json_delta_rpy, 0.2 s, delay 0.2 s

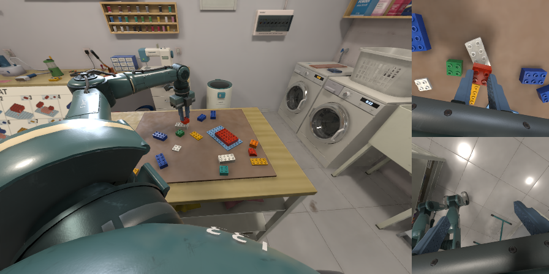R 302 -413 229, 0 0 -100, 0 -100 0, 110. L 426 545 82, -1 0 -100, 100 3 -1, 25. Base. Head 45 41. Camera 89 59 458, 53 53 -66, 71 -71 0

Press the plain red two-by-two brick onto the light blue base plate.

{"left": {"position": {"x": 24.9, "y": -37.3, "z": -1.4}, "rotation": {"roll": 0.0, "pitch": 0.0, "yaw": -3.1}, "grip": 0.00}}
